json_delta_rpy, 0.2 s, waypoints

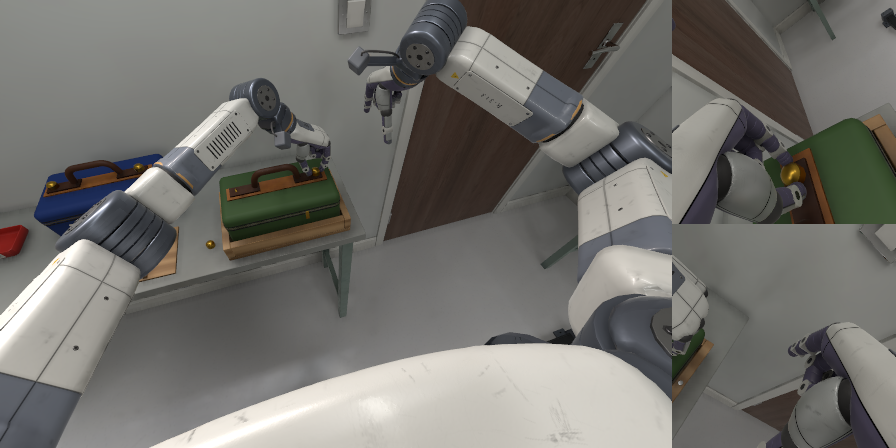R 598 -266 284, 0 0 -100, 100 -1 0, 72, tips 15 -12 123, 16 105 124, 6 44 74, -10 40 66, -22 39 60. L 630 -129 158, 0 0 -100, -11 99 0, 9, tips 16 -29 124, 15 -61 125, 6 -45 63, -10 -43 56, -22 -42 51. Base. Camera 120 -22 632, 56 -18 -81, -30 -95 0

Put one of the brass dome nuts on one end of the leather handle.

{"right": {"position": {"x": 0.3, "y": 0.0, "z": 0.0}, "thumb": {"thumb_x": -0.2, "thumb_y": 0.3, "thumb_z": 0.1}, "index": {"index_x": 0.2, "index_y": 0.1, "index_z": 0.4}, "middle": {"middle_x": 0.0, "middle_y": 0.0, "middle_z": -0.1}, "ring": {"ring_x": -0.1, "ring_y": -0.7, "ring_z": 0.2}, "little": {"little_x": 0.8, "little_y": -0.5, "little_z": -0.3}}, "left": {"position": {"x": 0.0, "y": 0.3, "z": -0.5}, "rotation": {"roll": 0.0, "pitch": 0.0, "yaw": 0.1}, "grip": 0.14, "thumb": {"thumb_x": 0.0, "thumb_y": 4.0, "thumb_z": 0.0}, "index": {"index_x": 0.1, "index_y": -4.1, "index_z": 0.0}, "middle": {"middle_x": -0.1, "middle_y": -0.2, "middle_z": 0.5}, "ring": {"ring_x": -0.2, "ring_y": -0.3, "ring_z": -0.2}, "little": {"little_x": 0.4, "little_y": 0.0, "little_z": 0.0}}, "base": {"forward": 0.0, "left": -0.1, "turn_left": 0.0}}
